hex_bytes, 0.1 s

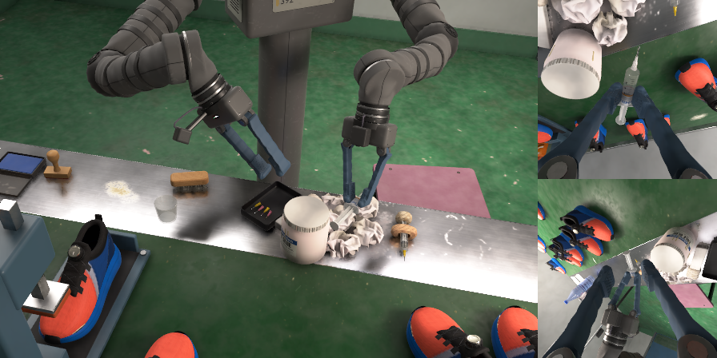R 22 657 778, 61 76 -22, -57 61 55, 42. L 202 777 828, -10 90 -42, 79 -19 -58, 16. Camera 956, 2 66 75, 100 -3 0

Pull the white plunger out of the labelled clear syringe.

7F47DE741800800800A9C8A28818A2850815773FFF
